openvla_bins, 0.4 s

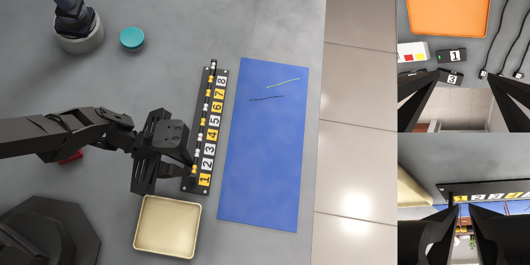R -18 67 739, 71 38 60, 17 -91 38, 13. L 211 -655 873, -3 35 93, 18 -92 35, 66. Camera 1547, 2 -39 -92

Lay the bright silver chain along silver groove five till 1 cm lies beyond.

128 128 128 128 128 128 0 128 128 128 128 128 128 255
